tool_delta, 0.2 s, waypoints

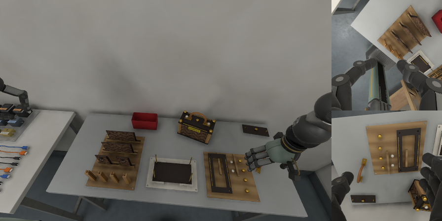R 376 558 227, -1 100 1, -100 -1 9, 108, tips 0 -64 145, 23 62 147, 0 62 147, -23 62 147. L -473 363 319, 11 99 7, 80 -13 58, 31, tips 0 25 145, 23 -103 129, 0 -23 147, -23 -103 129. Base. Camera 828, 0 75 66, 100 0 0

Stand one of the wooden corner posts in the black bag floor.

R500500500500500500501t500500500i500500500m500500500r500500500 L489483536495496480501t500500500i500500501m500499500r500500501 B500500500
